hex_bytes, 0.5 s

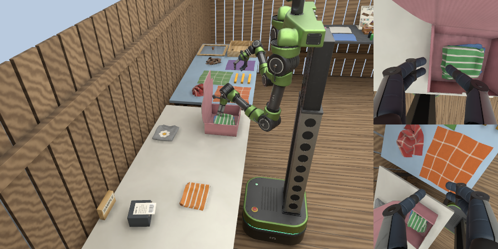R 360 1007 2253, -34 92 17, 91 28 30, 40, tips 0 -29 146, 12 28 146, -12 28 147. L 161 1110 1752, -25 97 7, 25 0 97, 38, tips 0 28 145, 12 -27 146, -12 -27 147. Base. Camera 1299, -4 56 82, 100 7 0

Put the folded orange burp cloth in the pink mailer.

800800800800800800B008008008008008008008008008008093ED86A800800800B3A800800800800800800800800800800800800
